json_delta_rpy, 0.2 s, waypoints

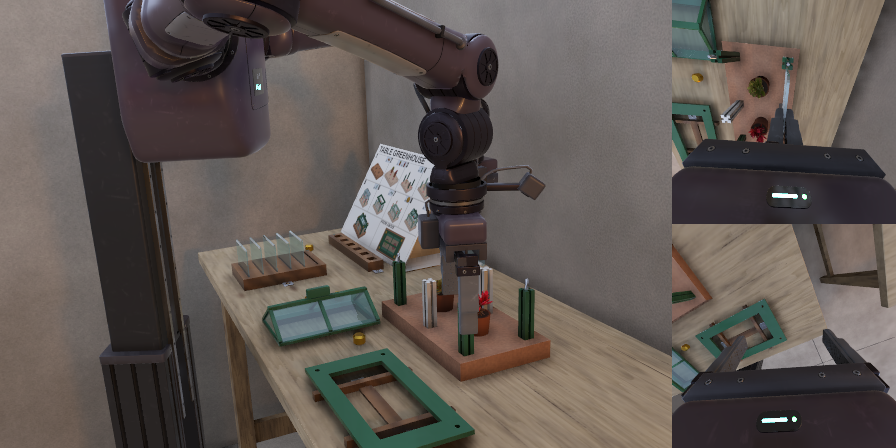R 408 -297 1081, 0 0 -100, 4 -100 0, 110. L 495 190 1049, 0 0 -100, 92 40 0, 2. Base. Camera 308 -1023 1391, -6 96 -27, 100 4 -7

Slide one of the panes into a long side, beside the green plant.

{"right": {"position": {"x": -0.2, "y": 0.4, "z": 0.2}, "rotation": {"roll": 0.0, "pitch": -0.1, "yaw": 0.0}}, "left": {"position": {"x": 0.7, "y": 0.8, "z": -5.7}, "rotation": {"roll": -0.1, "pitch": 0.0, "yaw": 0.0}, "grip": 0.00}, "base": {"forward": 0.1, "left": -0.1, "turn_left": 0.0}}
